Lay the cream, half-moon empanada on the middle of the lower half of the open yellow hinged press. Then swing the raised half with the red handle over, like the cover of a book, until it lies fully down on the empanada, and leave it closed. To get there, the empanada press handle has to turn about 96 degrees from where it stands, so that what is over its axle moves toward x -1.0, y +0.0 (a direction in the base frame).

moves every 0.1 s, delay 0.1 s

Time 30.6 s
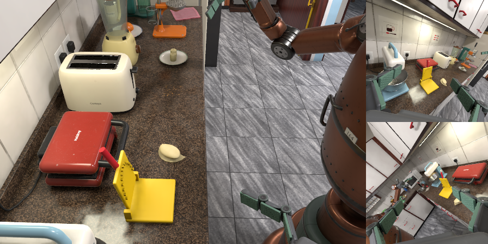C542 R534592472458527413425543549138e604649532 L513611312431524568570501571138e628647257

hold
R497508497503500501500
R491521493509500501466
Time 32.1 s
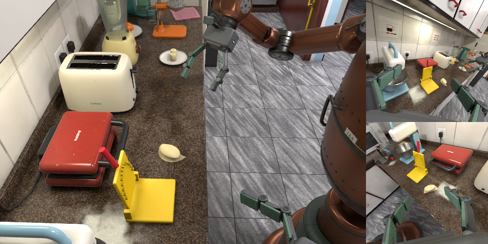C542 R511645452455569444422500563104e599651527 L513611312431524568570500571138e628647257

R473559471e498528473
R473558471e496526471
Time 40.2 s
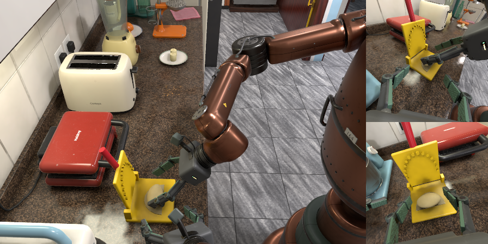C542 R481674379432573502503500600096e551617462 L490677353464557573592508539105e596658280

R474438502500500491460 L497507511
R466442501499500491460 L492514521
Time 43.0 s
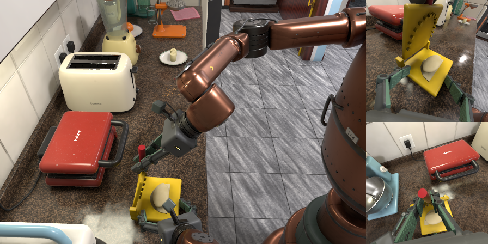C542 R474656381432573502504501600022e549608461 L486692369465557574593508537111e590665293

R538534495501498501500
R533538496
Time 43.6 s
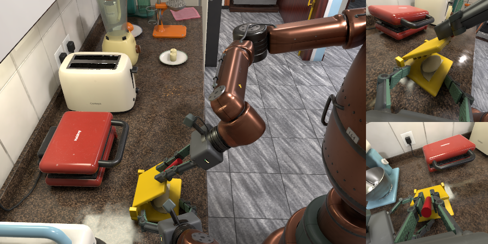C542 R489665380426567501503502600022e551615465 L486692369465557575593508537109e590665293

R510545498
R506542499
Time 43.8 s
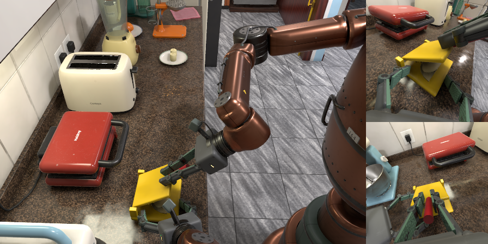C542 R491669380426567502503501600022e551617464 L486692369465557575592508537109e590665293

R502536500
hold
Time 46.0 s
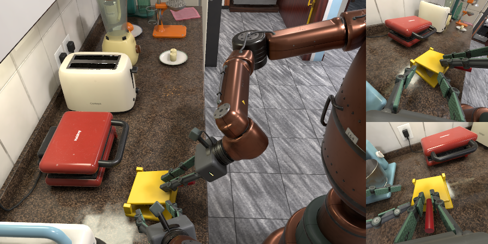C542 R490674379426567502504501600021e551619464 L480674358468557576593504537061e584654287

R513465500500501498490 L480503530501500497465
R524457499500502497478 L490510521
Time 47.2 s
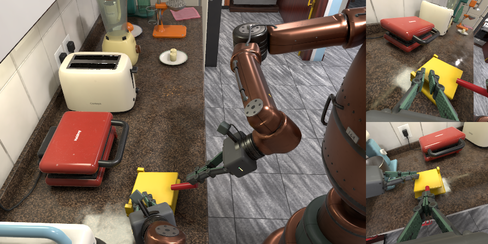C542 R509670378428569504507501600000e551614462 L472680369470555578593500536014e576654298

R502535501
R502536501e501508497 L500517500
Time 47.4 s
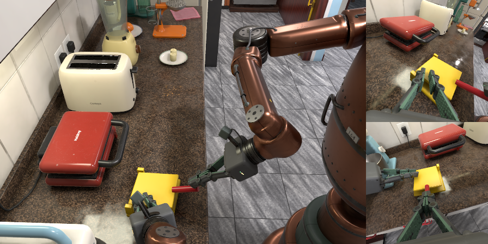C542 R510673378427569504507501600000e551616462 L473681369470555578593500536014e576654298

R501535501e500502495
R500529501e499498495
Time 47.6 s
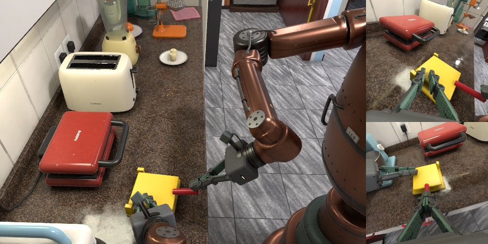C542 R510677378427569504506501600000e551616461 L473682369470556577593500536013e576655298

Re500501497
hold
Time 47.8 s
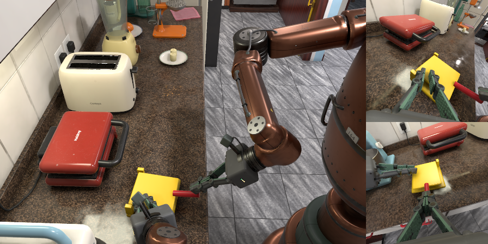C542 R511679378427568504506501600000e551615460 L473682369469556577593501537014e576655298

hold
hold
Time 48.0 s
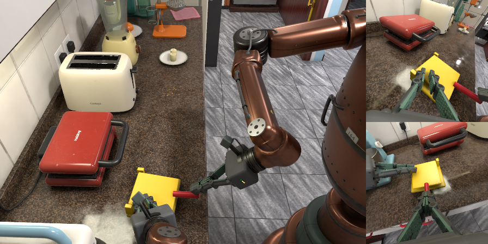C542 R511679378427569504507501600000e551615460 L473682369469556577593501537014e576655298

hold
R499508501500500499500
R500499500500500500540 L499510500
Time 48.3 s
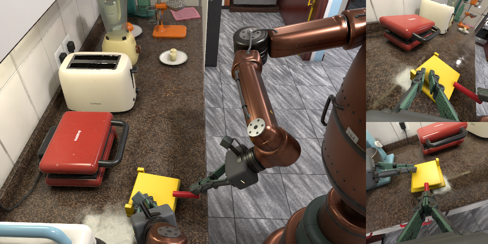C542 R511679378427568504507501600000e551615460 L473682369469556577593501537013e576655298

R502487501500500500540 L500505500499500499500
R505474501500500500540 L502497498500500500540
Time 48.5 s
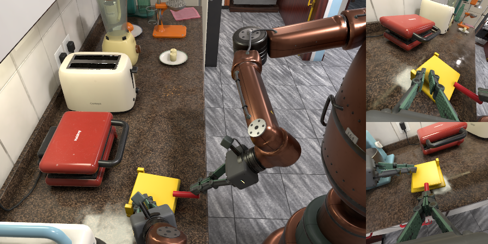C542 R511679378427568504507501600003e550614460 L472682369469556577593501537013e576655298

R510460503499500500540e496473504 L506486490500500500540e506499492
R515454505500500500540e496461502 L510475478500500500540
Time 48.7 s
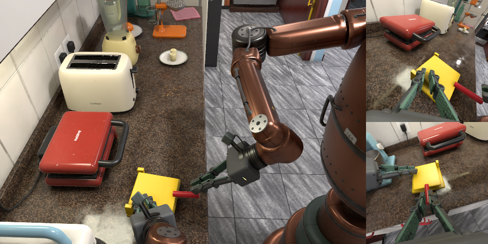C542 R512673378427568504506502600020e550611461 L473681368469556577593501537018e577655297

R518454508500500500540e497458503 L515469463500500500540
R520457510500500500536e498464506 L520471452500500500540
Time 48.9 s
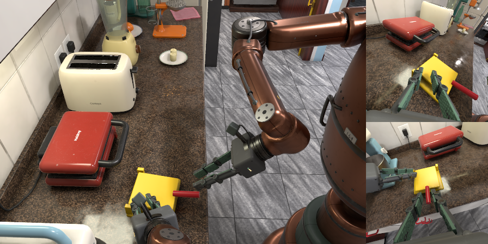C542 R515665379427568503506502600038e549604462 L475676363469556577593501537035e579654293

R520464510e499472507 L521479450500500500535
R517470510e500475506 L519485456
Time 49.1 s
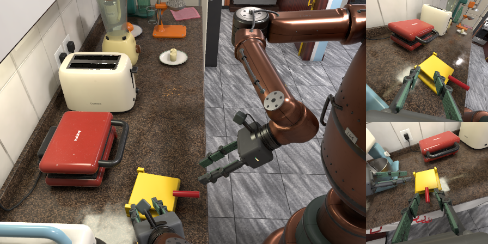C542 R517660381427568503506502600051e549601462 L478673356468556577593501537048e581653290

R512481507e500480503 L513491471
hold
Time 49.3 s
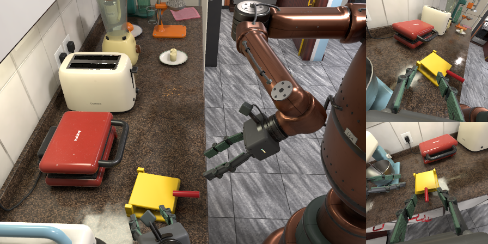C542 R521654382427568503506502600065e549594464 L481670348468556577593502537070e586652283

hold
R500500501
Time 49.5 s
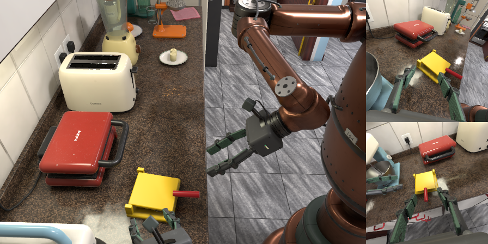C542 R521654383427568503506502600065e549593464 L482670347468556577593501537070e586652283

hold
L500500500
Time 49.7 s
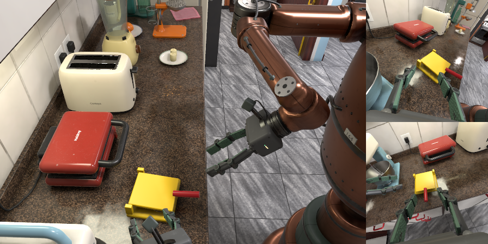C542 R521654383427568503506502600065e549593464 L481670347469556577593501537070e586652283

hold
hold
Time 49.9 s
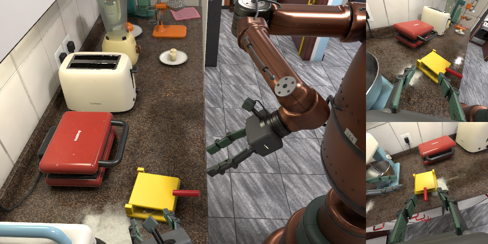C542 R521653383427568503506502600065e549593464 L481669346469556577593501537070e586652283

R500500500
hold
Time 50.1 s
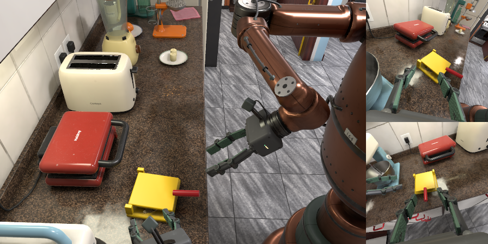C542 R521654383427568503506502600065e549593464 L481670347469556577593501537070e586652283

hold
hold
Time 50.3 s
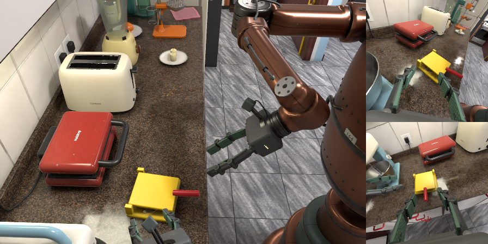C542 R521653383427568503506502600065e549593464 L481670347469556577593501537070e586652283

hold
hold
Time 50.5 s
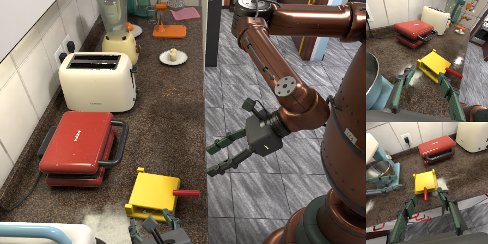C542 R521653383427568503506502600065e549593464 L481670347469556577593501537070e586652283

L501500500
done
